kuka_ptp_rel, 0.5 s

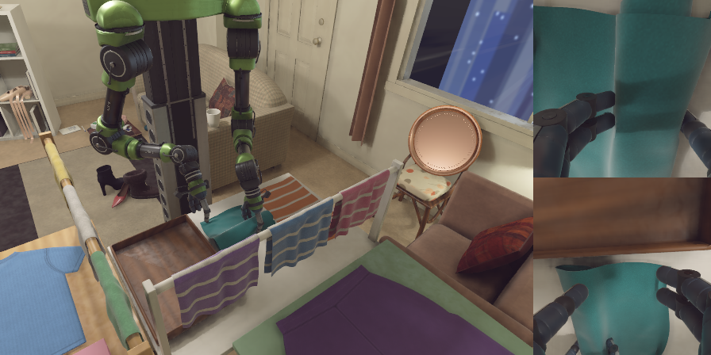R joints -32 -33 132 -27 -60 -142, 327 -128 117, 13 0 -99, -99 0 -13, 65, tips 0 -41 146, 12 40 147, -12 40 147. L joints -31 -9 104 -16 -70 -147, 394 56 36, -17 0 -99, 99 1 -17, 54, tips 0 58 145, 12 -14 147, -12 -13 147. Torso joints 661. Base. Camera 1213 -531 1004, -63 50 -59, 60 80 5

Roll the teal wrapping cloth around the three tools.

R: PTP_REL {A1 -3.73, A2 0.99, A3 -0.21, A4 -3.50, A5 -1.03, A6 4.04}
R: GRIP(65.8)
L: PTP_REL {A1 3.81, A2 6.51, A3 -5.09, A4 7.47, A5 -11.31, A6 -5.32}
L: GRIP(39.6)
